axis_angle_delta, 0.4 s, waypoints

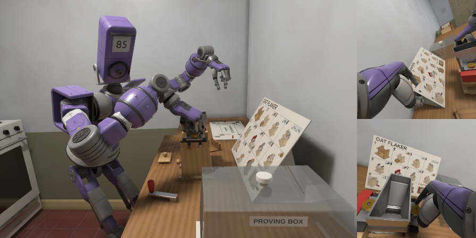R 521 2 181, -4 24 -97, 98 18 0, 20, tips 14 23 124, 15 71 125, 6 45 66, -10 42 59. L 488 339 317, 18 -8 -98, -89 41 -20, 20, tips 15 -22 124, 16 -71 126, 6 -43 74, -10 -40 66. Base. Camera 911 -657 437, -55 79 -25, 83 56 -6

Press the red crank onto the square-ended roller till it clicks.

right position: 0.1 -0.1 0.9; rotation: -0.02 0.01 -1.00 0.5; gripper: 2.0; thumb: 0.1 -0.1 0.0; index: 0.0 0.0 0.0; middle: 0.0 -0.1 0.7; ring: 0.0 -0.2 0.7
left gripper: 2.0; thumb: -0.1 0.0 0.0; index: 0.0 0.0 0.0; middle: 0.0 0.0 0.0; ring: 0.0 0.0 0.0
base: 0.0 0.0 0.0
